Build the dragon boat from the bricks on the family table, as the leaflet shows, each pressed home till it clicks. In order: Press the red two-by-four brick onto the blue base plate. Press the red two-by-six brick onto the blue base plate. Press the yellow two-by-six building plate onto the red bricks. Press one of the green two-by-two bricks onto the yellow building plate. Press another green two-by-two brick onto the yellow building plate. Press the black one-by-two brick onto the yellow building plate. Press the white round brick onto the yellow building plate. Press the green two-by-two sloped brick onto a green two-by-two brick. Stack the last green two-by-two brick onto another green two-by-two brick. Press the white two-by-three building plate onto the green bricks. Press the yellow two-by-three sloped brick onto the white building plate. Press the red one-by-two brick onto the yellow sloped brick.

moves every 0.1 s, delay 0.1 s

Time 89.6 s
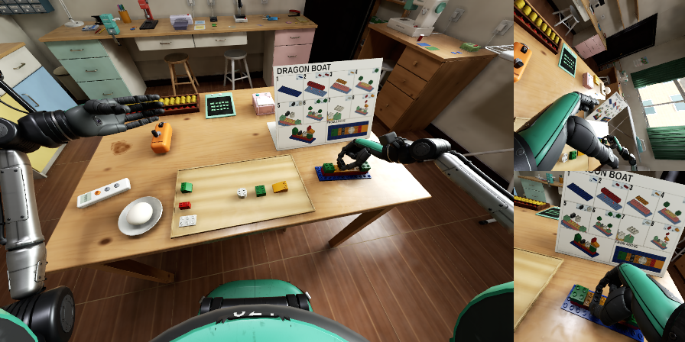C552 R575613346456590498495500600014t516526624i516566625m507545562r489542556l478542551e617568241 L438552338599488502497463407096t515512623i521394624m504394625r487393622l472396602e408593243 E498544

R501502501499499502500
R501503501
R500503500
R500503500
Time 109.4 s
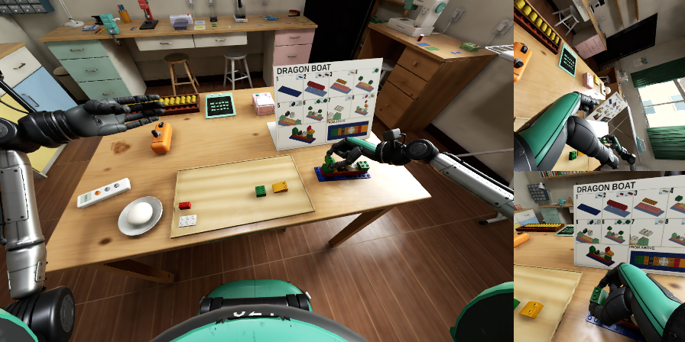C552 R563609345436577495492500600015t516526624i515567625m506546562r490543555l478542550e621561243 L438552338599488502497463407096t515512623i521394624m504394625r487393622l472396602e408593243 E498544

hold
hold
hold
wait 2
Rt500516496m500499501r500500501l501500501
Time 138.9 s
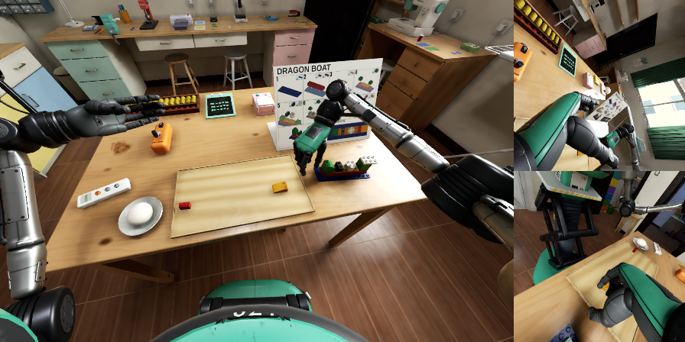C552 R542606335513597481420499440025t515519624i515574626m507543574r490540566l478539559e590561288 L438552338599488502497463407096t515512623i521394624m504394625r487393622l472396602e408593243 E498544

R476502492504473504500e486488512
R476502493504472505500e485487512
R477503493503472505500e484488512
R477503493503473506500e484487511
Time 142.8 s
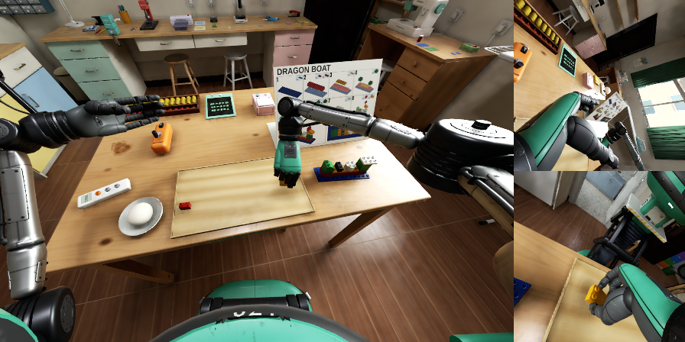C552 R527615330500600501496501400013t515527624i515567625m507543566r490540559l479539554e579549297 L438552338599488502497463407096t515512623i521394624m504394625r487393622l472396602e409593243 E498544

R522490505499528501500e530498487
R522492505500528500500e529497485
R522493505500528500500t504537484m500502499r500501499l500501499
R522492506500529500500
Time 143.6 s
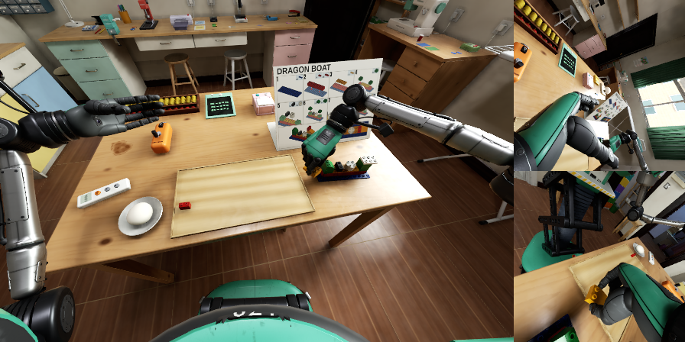C552 R547607335500600500418500442014t515527624i515567625m507545563r490542556l478542551e604547283 L438552338599488502497463407096t515512623i521394624m504394625r487393622l472396602e408593243 E498544

R522493505500528500500e523490477
R522492505500528500500
R523492505500528500500
R523492506501528500500
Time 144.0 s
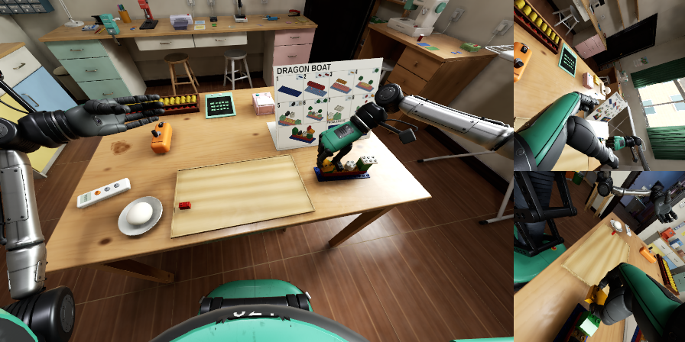C552 R556604337500600499403500476014t515527624i515567625m507545563r490543556l478542551e614543273 L438552338599488502497463407096t515512623i521394624m504394625r487393622l472396602e408593243 E498544

R523493506501528500500
R522493505500528500500
R522492505500528500500
R522492505500528500500
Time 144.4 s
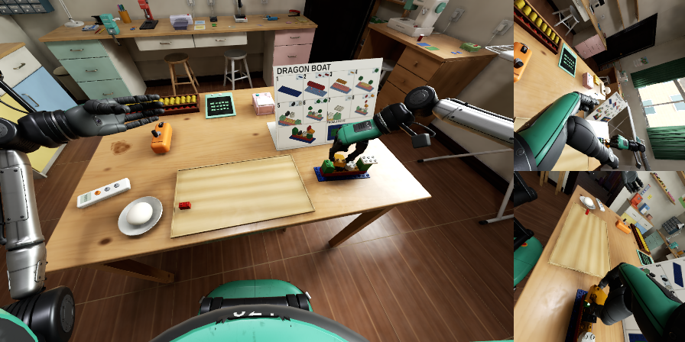C552 R567600340500600500403500524014t515527624i515567625m507545563r490543556l478542551e620540262 L438552338599488502497463407096t515512623i521394624m504394625r487393622l472396602e408593243 E498544

R522492505500529500500
R522492506501529500500
R522492506501528500500
R522492505500528500500
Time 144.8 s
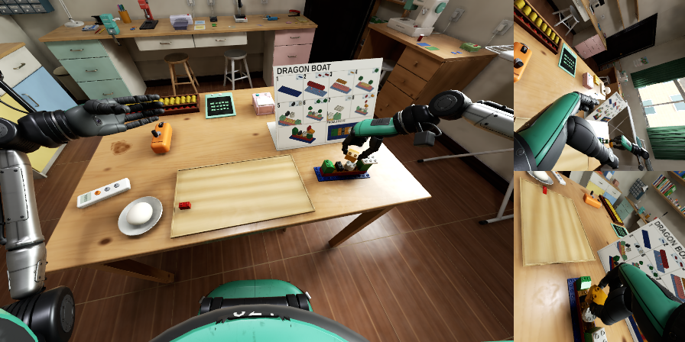C552 R575597342500600500419500559014t515527624i515567625m507545563r490543556l478542551e625537253 L438552338599488502497463407096t515512623i521394624m504394625r487393622l472396602e408593243 E498544

R522493505500528500500
R522494506500529501500
R523496506500529501500
R523500506500529500500
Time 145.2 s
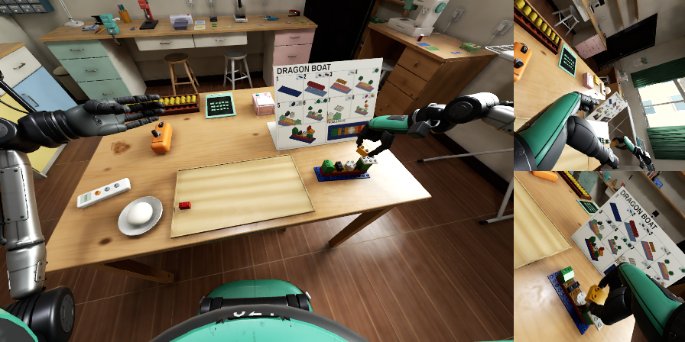C552 R587594345500600500455500590014t515527624i515567625m507545563r490543556l478542551e627535246 L438552338599488502497463407096t515512623i521394624m504394625r487393622l472396602e408593243 E498544

R521504505500527500500
R517511504500520500500
R511517503500513500500
R505518502
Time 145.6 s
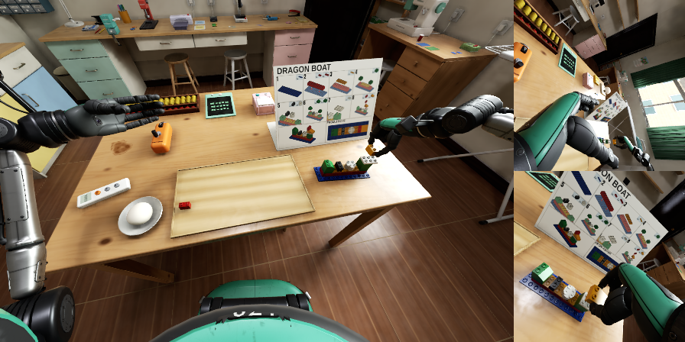C552 R595598347500600500488500599014t515527624i515567625m507545563r490543556l478542551e627534244 L438552338599488502497463407096t515512623i521394624m504394625r487393622l472396602e408593243 E498544

R502514500500502499500
R500509499
R499504500
R500502500
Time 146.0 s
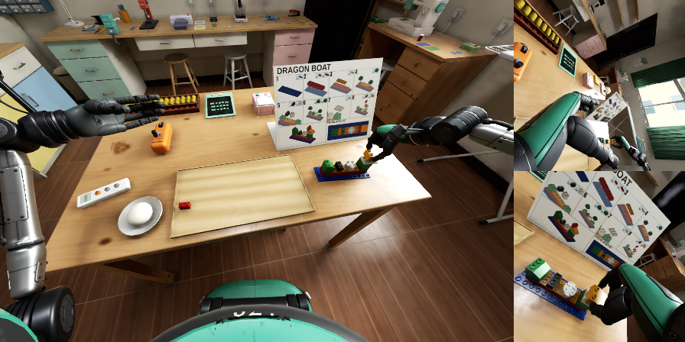C552 R596603347500600500492500600014t515527624i515567625m507545563r490543556l478542551e627535245 L438552338599488502497463407096t515512623i521394624m504394625r487393622l472396602e408593243 E498544

hold
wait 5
R500500500
R500502501
R501503502500499501500
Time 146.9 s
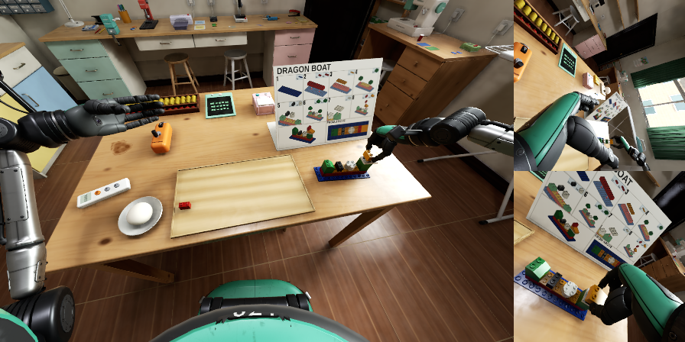C552 R596603347500600500492500600014t515527624i515567625m507545563r490543556l478542551e627536245 L438552338599488502497463407096t515512623i521394624m504394625r487393622l472396602e408593243 E498544

R501504501
R500504500
hold
R500501500
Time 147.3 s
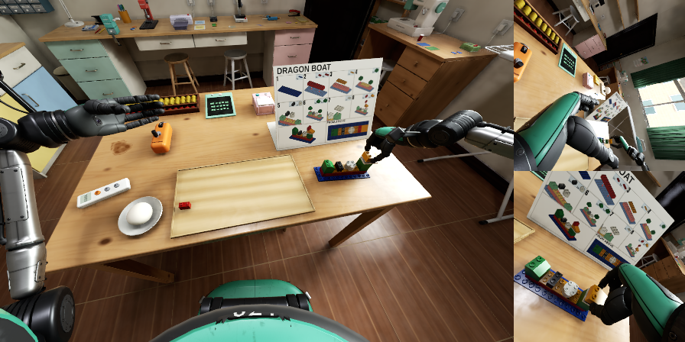C552 R596605348499600500491500600014t515527624i515567625m507545563r490543556l478542551e626536246 L438552338599488502497463407096t515512623i521394624m504394625r487393622l472396602e408593243 E498544

R500502500
R500503500
R500504500
R500506499501500500500
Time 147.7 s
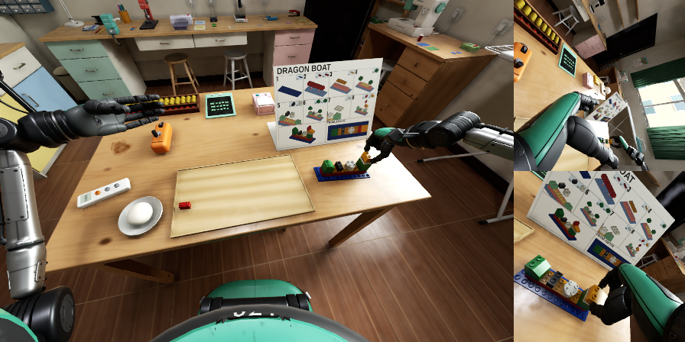C552 R596606348499600500491500600014t515527624i515567625m507545563r490543556l478542551e626536246 L438552338599488502497463407096t515512623i521394624m504394625r487393622l472396602e408593243 E498544

R500507499502500500500
R500509498502500500500
R501511498502500500500
R501512498501500500500
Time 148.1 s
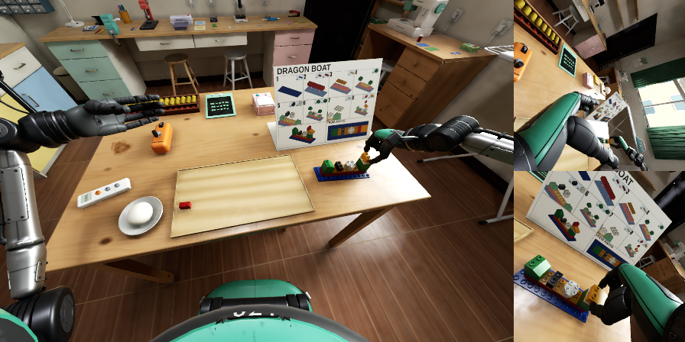C552 R596607348500600504491496600014t515527624i515567625m507545563r490543556l478542551e627536246 L438552338599488502497463407096t515512623i521394624m504394625r487393622l472396602e409593244 E498544

R501514498501500500500
R501514497
R501514498500500500500
hold
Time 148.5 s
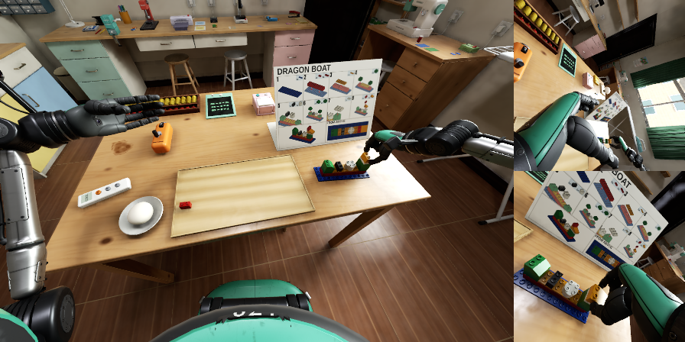C552 R596607348500600507491493599014t515528624i515567625m507545563r490543556l478542551e627536245 L438552339599488502497464407096t515512623i521394624m504394625r487393622l472396602e409593244 E498544

hold
R501514499495500500500
R501514500491500500500
R501514501490500499500
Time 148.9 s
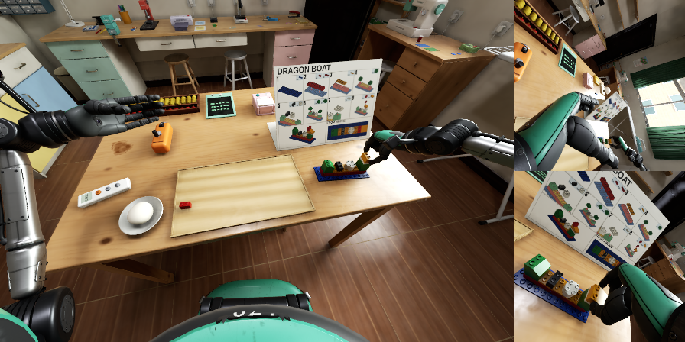C552 R596607348500600506492494599014t515528624i515567625m507545563r490543556l478542551e627536246 L438552339599488502497464407096t515512623i521394624m504394625r487393622l472396602e409593244 E498544

R500514500490500499500e496502515
hold
R501514499
hold
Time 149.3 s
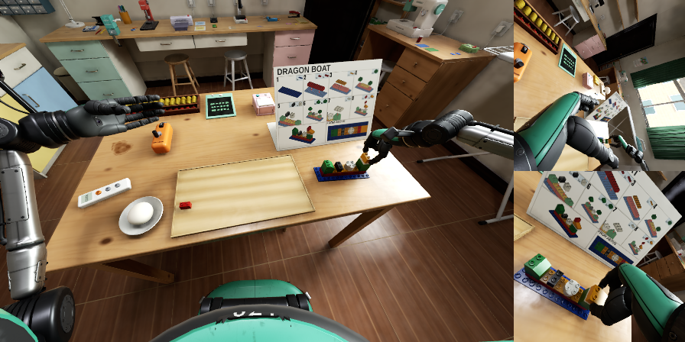C552 R596607349500600496492504600014t515527624i515566625m507545563r490543556l478542551e626537250 L438552339599488502497464407096t515512623i521394624m504394625r487393622l472396602e409593244 E498544

hold
R501508499t502520494i503481494
R500502500t500501500i500499500
R500500500t500499500i500501500
R500499499t500499500i500502500
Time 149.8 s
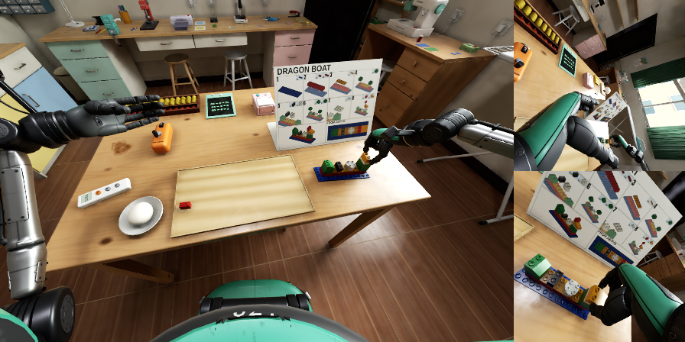C552 R596607349500600495492505600016t515525624i515566625m507545563r490543556l478542551e626537249 L438552338599488502497463407096t515512623i521394624m504394625r487393622l472396602e409593243 E498544

R500498499499500500500t500499500i500502500
R500497500
R498492500t500493499i500506500m500499503r500498502l500499502
R494487499500499500500t500495500i500507500m500498507r500499504l500499503
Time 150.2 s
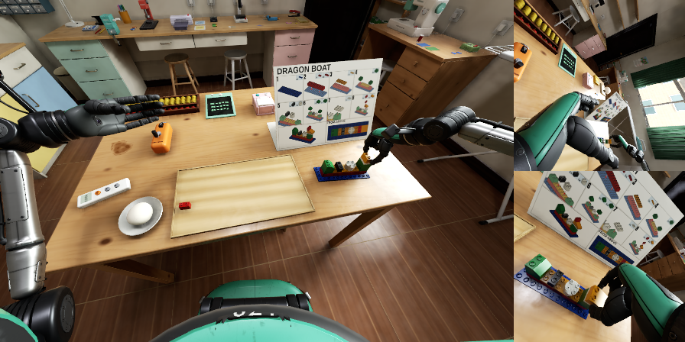C552 R596606348500600493492507599020t515523624i515569625m507545563r490543556l478542551e626536249 L438552338599488502497463407096t515512623i521394624m504394625r487393622l472396602e408593243 E498544

R483488496500496501500i500504500m500498507r501497504l501498505
R471491493500492502500t500500501m499499507r500499505l501499503
R460497491500488502500m499500505r500500504l500500503
R452502490499485503500r500500504l500500502
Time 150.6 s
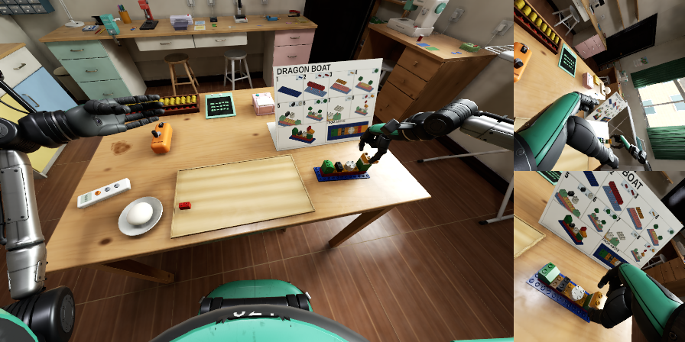C552 R589602347499600494485506599026t514518624i515575625m507543570r490540561l478540556e626536249 L438552338599488502497463407096t515512623i521394624m504394625r487393622l472396602e408593243 E498544

R449504490499484504500r500500502
R449504490499484504500r500500502l501500501
R449504489499484503500m500500501r500500502l501500501
R449505489499484503500e492506519
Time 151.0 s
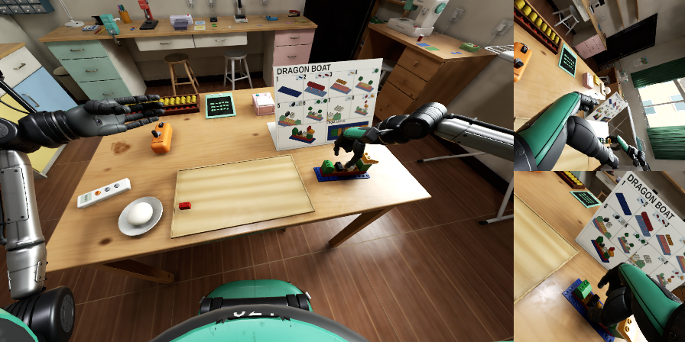C552 R567603342496600492463506593025t515519625i515575625m506543573r490540564l478540558e624538254 L438552338599488502497463407096t515512623i521394624m504394625r487393622l472396602e408593243 E498544

R449505490499484504500l500499501e490505522
R449504490498484504500e488508523
R449505490498484503500e485509525
R449505490498484503500l501500501e483509526
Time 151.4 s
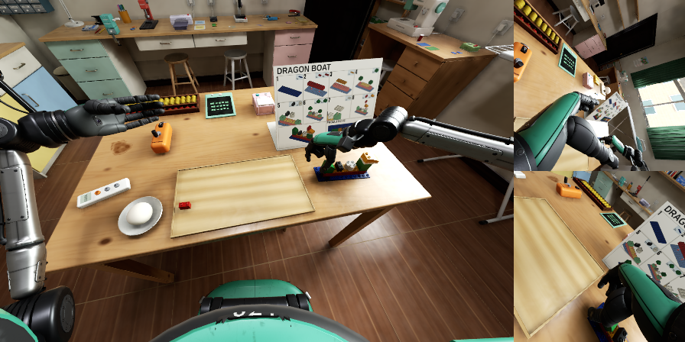C552 R547604338494599490444505583025t515519625i515575625m506543574r490540566l478539559e620541263 L438552338599488502497463407096t515512623i521394624m504394625r487393622l472396602e408593243 E498544

R449505490498485503500e480510527
R449505490498485503500e477510528
R449504490498484503500
R449504490498484503500
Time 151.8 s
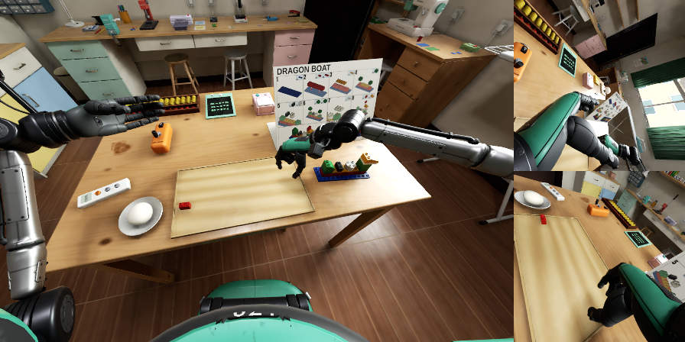C552 R522607333493598484424505564025t515519625i515575625m506543574r490540566l479539560e611545276 L438552338599488502497463407096t515512623i521394624m504394625r487393622l472396602e408593243 E498544

R449505490497485502500
R449505490497485502500
R449504490498484502500
R449504490498484502500e458508522
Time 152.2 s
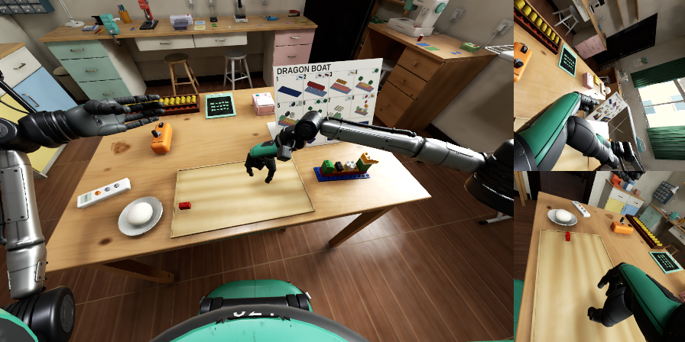C552 R500609329494597478410505544025t515519625i515575625m506543574r490540566l479539560e597551287 L438552338599488502497463407096t515512623i521394624m504394625r487393622l472396602e408593243 E498544

R449504490497485502500e455507520
R449504490497485502500e451509517
R448505490497484502500e447509513
R448505490497484501500
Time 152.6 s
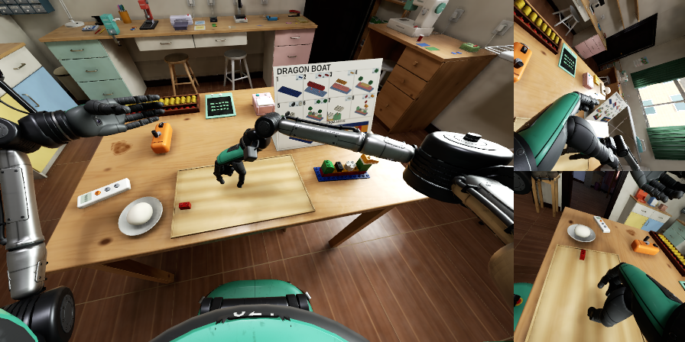C552 R478611325498596473402504521025t515519625i515575625m506543574r490540566l479539560e577555296 L438552338599488502497463407096t515512623i521394624m504394625r487393622l472396602e408593243 E498544

R448505490497485501500
R450504490497485501500
R456503491498487501500
R464503493499490500500
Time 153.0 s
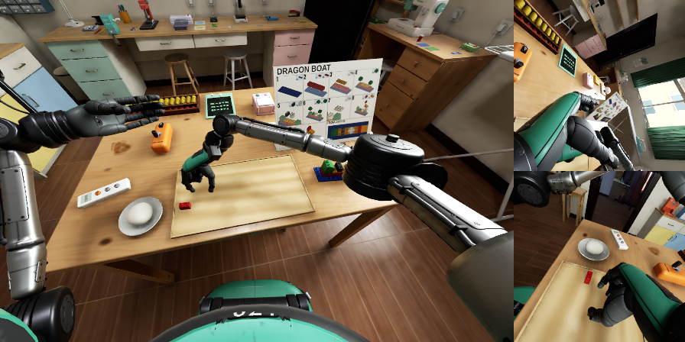C552 R455613320503595468400503497025t515519625i515575625m506543574r490540566l479539560e550558298 L438552338599488502497463407096t515512623i521394624m504394625r487393622l472396602e409593243 E498544

R475503495499493500500
R484502497500496500500
R492501499
R498499500500500500500
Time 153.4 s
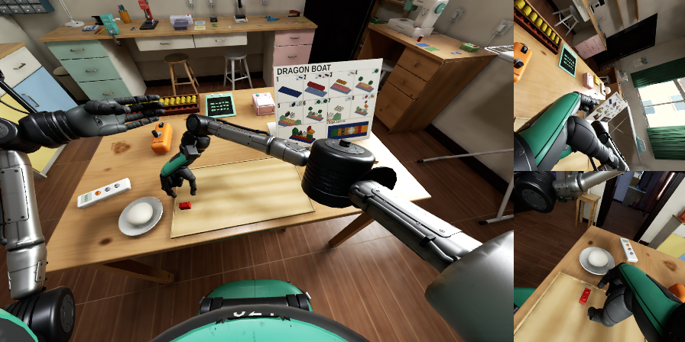C552 R443614318507594466401502485025t515519625i515575625m506543574r490540566l479539560e532557295 L438552338599488502497463407096t515512623i521394624m504394625r487393622l472396602e409593243 E498544

hold
hold
hold
R502502494500501501500
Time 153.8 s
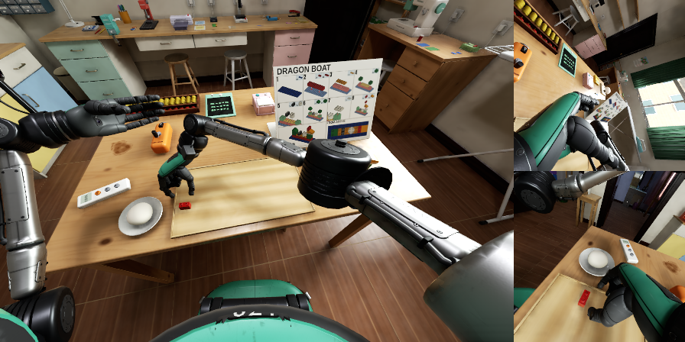C552 R443614318507594466401502485025t515519625i515575625m506543574r490540566l479539560e531557295 L438552338599488502497463407096t515512623i521394624m504394625r487393622l472396602e408593243 E498544

R504504487500501502500e519505504
R504509486500501502500
R503512488500502501500
R502513492
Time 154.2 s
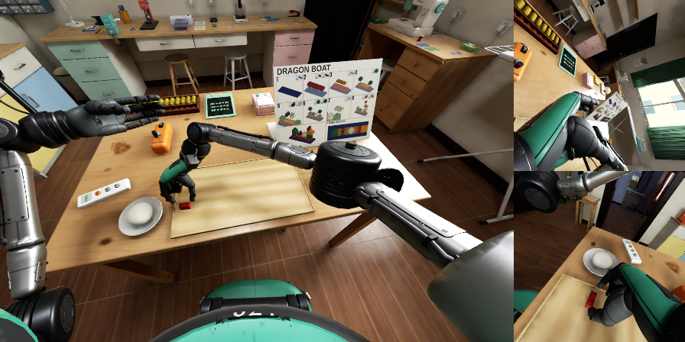C552 R444616314505594466401500487025t515519625i515575625m506543574r490540566l479539560e537559296 L438552338599488502497463407096t515512623i521394624m504394625r487393622l472396602e408593243 E498544

R501512497t500504499i500498500
R500509499t500506499i500496500
R500505500
R500502500t500504500i500496500
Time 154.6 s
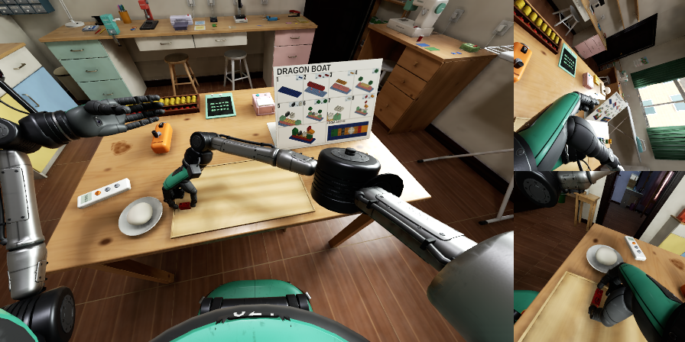C552 R444622312504594466401500488020t515523624i515573625m506543574r490540566l479539560e538562295 L438552338599488502497463407096t515512623i521394624m504394625r487393622l472396602e409593243 E498544

Rt500503500i500496500
Rt500503500
Rt500500501i500499500
Rt502512497i502488497m500501499r500500499l500500499
Rt503527491i504474491m500500497r500500497l500500497
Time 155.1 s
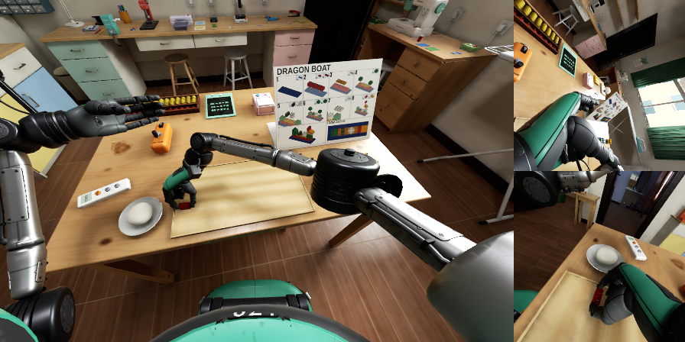C552 R444622312504594466401500488016t515525624i515570625m506543574r490540566l479539560e538562295 L438552338599488502497463407096t515512623i521394624m504394625r487393622l472396602e409593243 E498544

R501499500t505537483i506464484m500500497
R502493500t504535485m500500497r500500497l501500497
R504486501t504535484i506464484m500500497r500500497l501501498
R514482503500503501500m500500497l501501498
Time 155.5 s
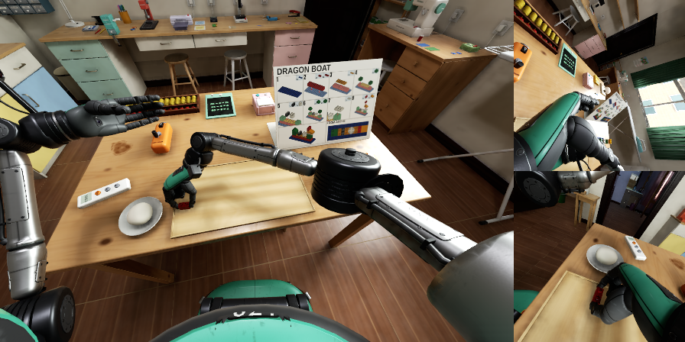C552 R445621312504594466401500488012t515529624i515568625m506543571r490540563l479539557e539562295 L438552338599488502497463407096t515512623i521394624m504394625r487393622l472396602e409593243 E498544

R526481506500507501500m500500497r500500497l500500498
R540484510500512500500e553493508
R548488511500515500500m500500497r500500497l500500498e560493504
R552491512499516500500e560494497
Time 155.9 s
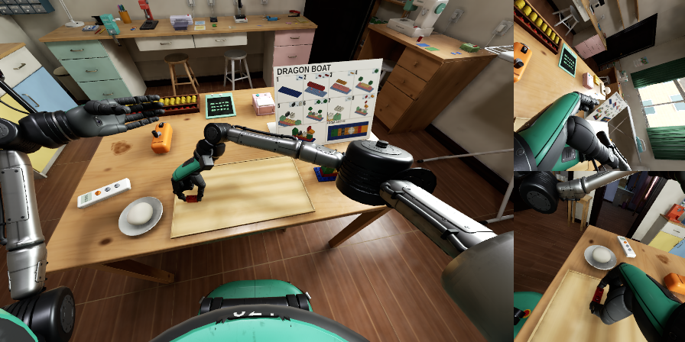C552 R455614314500594467400500498012t515529624i515569625m506543567r490540560l479540554e554559298 L438552338599488502497463407096t515512623i521394624m504394625r487393622l472396602e409593243 E498544

R552493512499516500500t503535485m500500497r500501498l500501498e557494491
R551493512500515500500e553493487
R551494511500515500500e550492484
R552493512499516500500m500501499r499501499l500501499
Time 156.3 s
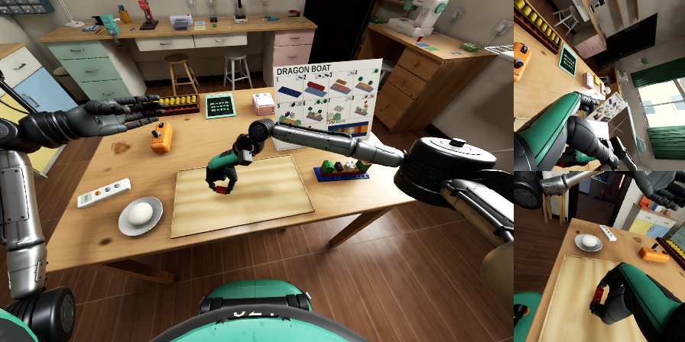C552 R477610320492594468403499522012t515529624i515568625m506543564r490541558l479541552e580556295 L438552338599488502497463407096t515512623i521394624m504394625r487393622l472396602e408593243 E498544

R552493512499516500500
R551493512499515499500
R551493512500515499500m500501500r500501499
R551493512500516500500e535486472
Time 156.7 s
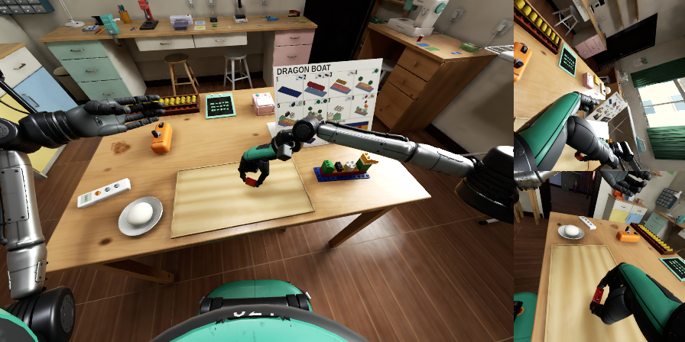C552 R499607325484594470411500545013t515529624i515568625m506544563r490541557l478542551e599553285 L438552338599488502497463407096t515512623i521394624m504394625r487393622l472396602e408593243 E498544

R552493512500516500500
R552493512500515500500
R551494511499515500500
R551493512499516500500
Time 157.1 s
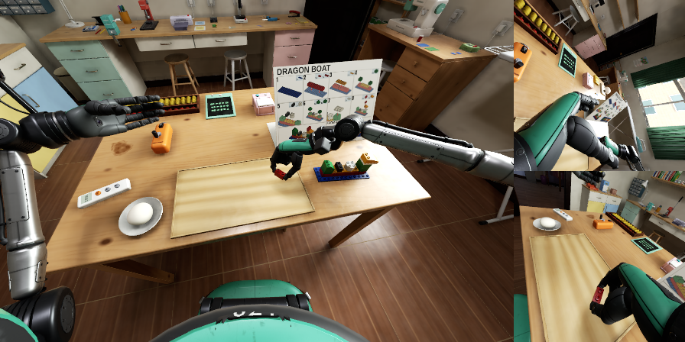C552 R519605330478594474422499563013t515529624i515568625m506545563r490542556l478542551e614547272 L438552339599488502497463407096t515512623i521394624m504394625r487393622l472396602e408593243 E498544

R551493512500516500500
R551493511500516499500
R551493511500516499500
R551493512500516500500
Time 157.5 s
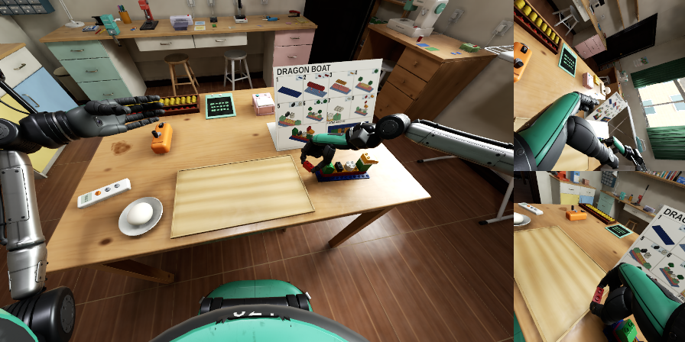C552 R544602336472594481442499582013t515529624i515568625m506545563r490542556l478542551e622542259 L438552339599488502497463407096t515512623i521394624m504394625r487393622l472396602e408593243 E498544

R551493512500515500500
R551493512500515500500
R551493511500516500500
R551493511500516500500
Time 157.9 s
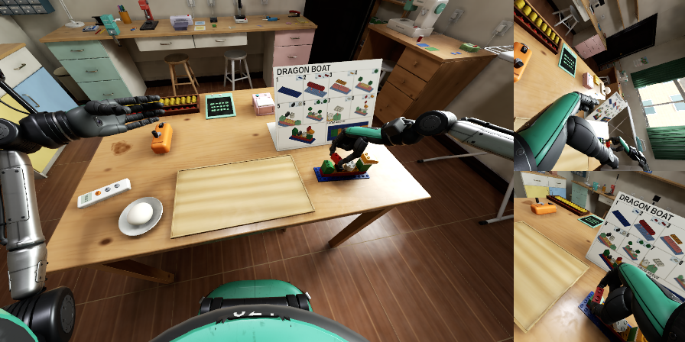C552 R566599341468594488463499593013t515529624i515568625m506545563r490542556l478542551e626538249 L438552339599488502497463407096t515512623i521394624m504394625r487393622l472396602e408593243 E498544

R550494511500516500500
R543497510500513499500
R533500508500510499500
R522503505500506500500
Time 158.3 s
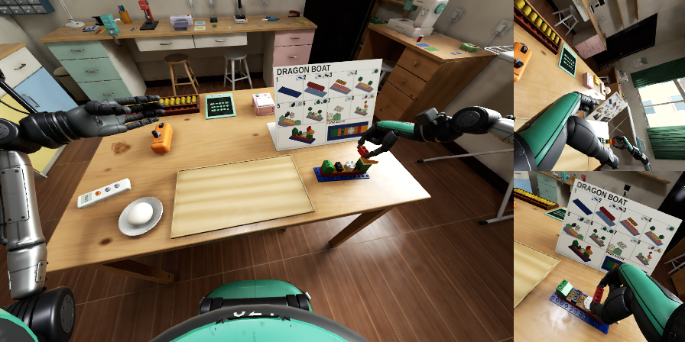C552 R587596346466594495485500599013t515529624i515568625m506545563r490542556l478542551e627535244 L438552339599488502497463407096t515512623i521394624m504394625r487393622l472396602e408593243 E498544

R513505503500503500500
R505505501
R501504500
R500502500
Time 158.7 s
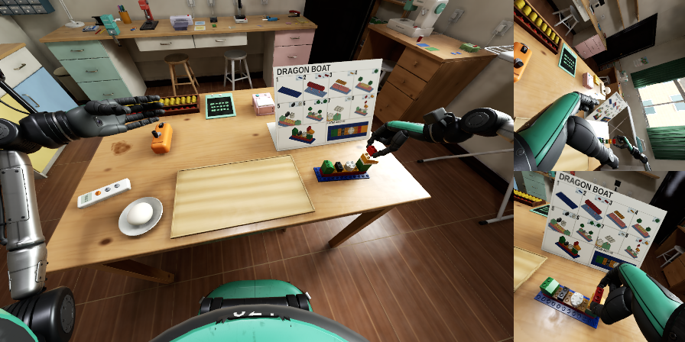C552 R594598347466594497491500600013t515529624i515568625m506545563r490542556l478542551e627535243 L438552338599488502497463407096t515512623i521394624m504394625r487393622l472396602e408593243 E498544

hold
hold
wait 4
R499500500500500499500
R498502500499500498500
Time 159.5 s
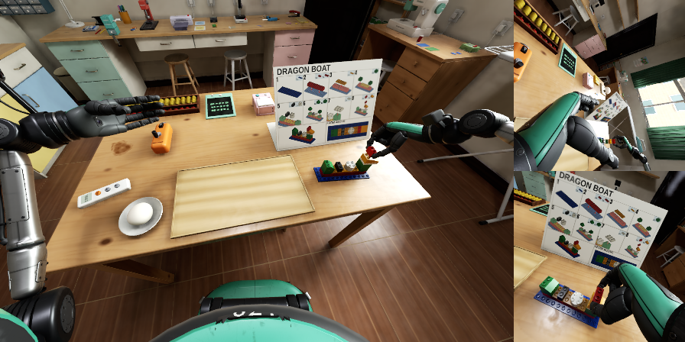C552 R594599347466594497491500600013t515529624i515568625m506545563r490542556l478542551e627535244 L438552339599488502497463407096t515512623i521394624m504394625r487393622l472396602e408593243 E498544

R497503500
R499503500t503535485i507463484r500501499
R500503500
R500502500
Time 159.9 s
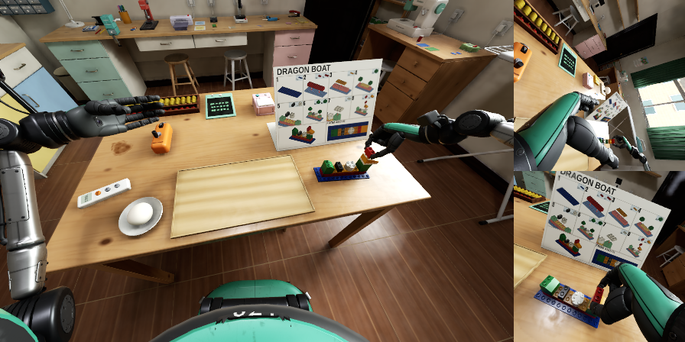C552 R593600347468595496491501600013t515529624i515568625m506545563r490542556l478542551e627536244 L438552338599488502497463407096t515512623i521394624m504394625r487393622l472396602e409593243 E498544

R500502500
R500502500
R500502500
R500504500
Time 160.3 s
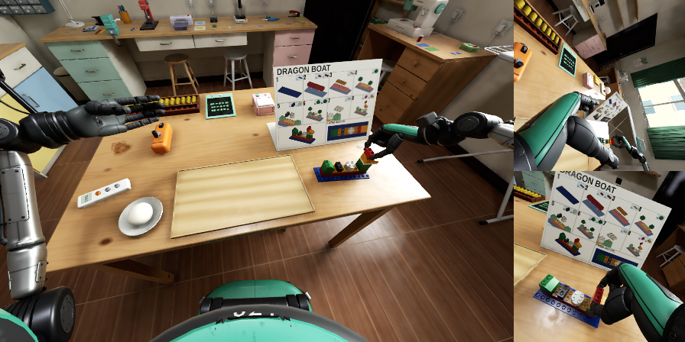C552 R593601348468595496491501600013t514529624i515568625m506545563r490543556l478542551e627536245 L438552339599488502497463407096t515512623i521394624m504394625r487393622l472396602e409593243 E498544

R500506499
R500507499501500500500
R500508498502500500500
R500508498502499500500
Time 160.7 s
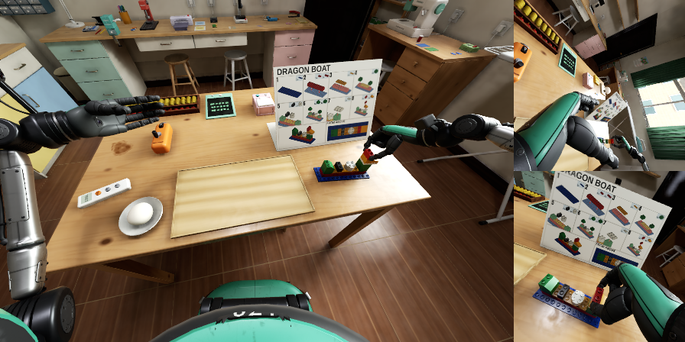C552 R593602348468595497491500600013t514528624i515568625m506545563r490543556l478542551e627536245 L438552339599488502497463407096t515512623i521394624m504394625r487393622l472396602e409593243 E498544

R500509498
hold
hold
R500505499t501519494i503480494
R499502500t499500500i500499500
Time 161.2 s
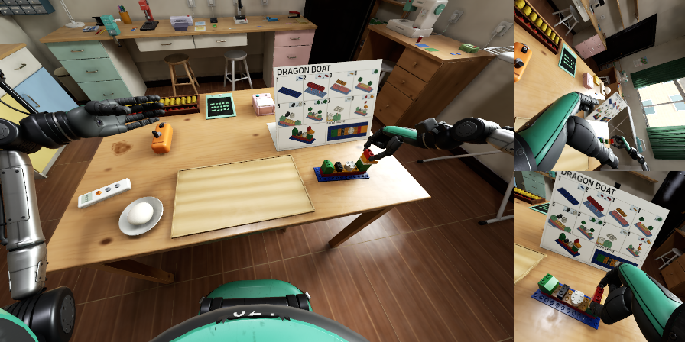C552 R594602348468595500491497600013t515529624i515568625m506545563r490543556l478542551e627536244 L438552339599488502497463407096t515512623i521394624m504394625r487393622l472396602e409593244 E498544

R499501500t500499500i500501500
R499500499500500500500t500499500i500501500
R500499499t500499500i500502500
R500498500i501500500
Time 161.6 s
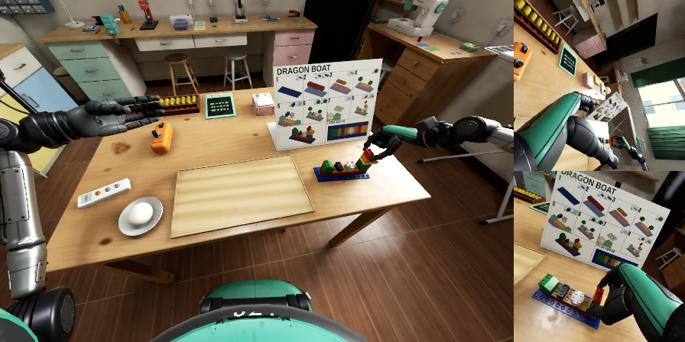C552 R593602347468595499490498600017t515526624i514571625m506545563r490543556l478542551e627536244 L438552338599488502497463407096t515512623i521394624m504394625r487393622l472396602e408593243 E498544

R500493500t500491500i500506500m500499503r500499502l500499501
R501487499t500487500i500512500m500499507r500498506l501497503
R505480494t501488500m500498507r500499504l501498505
R509476489i500505500m500500506r500497504l500499503
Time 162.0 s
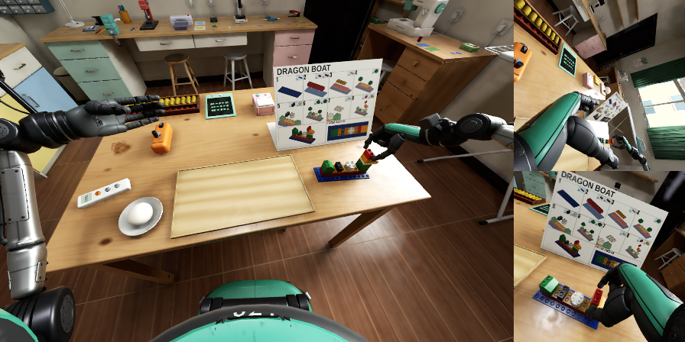C552 R593599347468595499490498600027t514519624i515577625m506544566r490542558l478540552e627535243 L438552338599488502497463407096t515512623i521394624m504394625r487393622l472396602e408593243 E498544

R516474481m500500504r500499505l500500502
R521475474m500500503l500500502e503487471
R525477470t500499500m500500502e502490467
R525480470r500500502l500500502e499489468
